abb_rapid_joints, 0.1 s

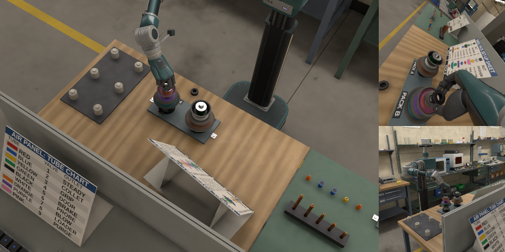R joints 89 49 -97 75 120 -58 -56, 619 -196 1044, 1 -1 -100, 34 94 0, 26, tips 16 23 125, 24 65 126, 7 64 126, -10 43 56, -22 42 51. Torso joints 791. Base. Camera 1509 445 2506, -45 -26 -85, -55 83 4
MoveAbsJ [88.7,49.4,-96.7,74.6,120.4,-57.7,-55.6], vmax, fine, tool0;
g_MoveTo 26.2;
Set_thumb [15.6,23.2,124.6];
Set_index [24.4,64.9,125.5];
Set_middle [6.6,63.9,125.6];
Set_ring [-10.1,43.3,55.8];
Set_little [-21.8,41.8,51.0];
Set_torso [791.4];
Set_base [0.0,0.0,0.0];

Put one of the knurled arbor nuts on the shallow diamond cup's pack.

MoveAbsJ [86.3,49.6,-95.1,75.1,119.0,-56.9,-55.5], vmax, fine, tool0;
g_MoveTo 11.4;
Set_thumb [17.1,41.9,120.3];
Set_index [22.9,55.2,122.5];
Set_middle [6.2,55.4,122.5];
Set_ring [-10.2,43.6,55.4];
Set_little [-21.4,41.8,51.2];
Set_torso [797.5];
Set_base [0.1,-0.1,0.0];
